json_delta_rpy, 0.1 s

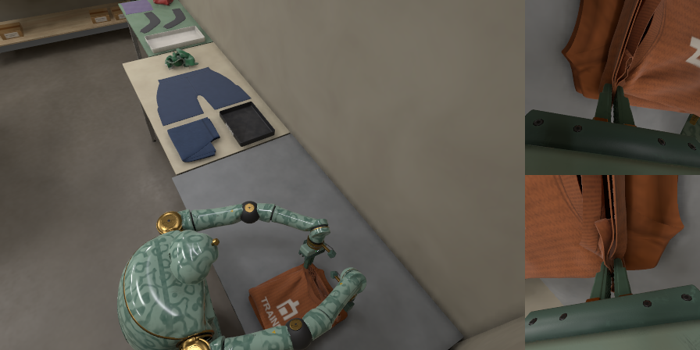R 640 -225 876, -25 -20 -95, 94 19 -29, 7. L 624 -12 879, -23 -28 -93, -94 -19 29, 6. Base. Camera 201 -453 2193, 24 58 -78, 94 -34 4

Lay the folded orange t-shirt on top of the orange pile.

{"right": {"position": {"x": 4.9, "y": 0.5, "z": 1.8}, "grip": 0.42}, "left": {"position": {"x": 4.2, "y": 0.9, "z": 2.2}, "rotation": {"roll": 0.0, "pitch": -0.7, "yaw": 0.0}, "grip": 0.41}}
